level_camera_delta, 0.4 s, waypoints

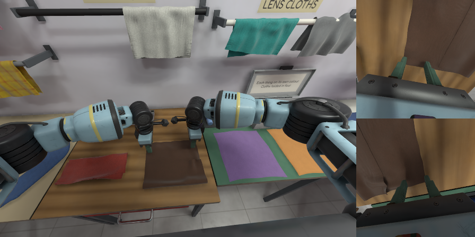R 68 499 342, 1 100 0, -6 0 100, 46. L -135 502 318, 0 100 0, 9 0 -100, 46. Base. Head -5 45. Camera 1314, 0 71 71, 100 0 0

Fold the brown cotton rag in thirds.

R500512498500501500500 L500512504499500500497
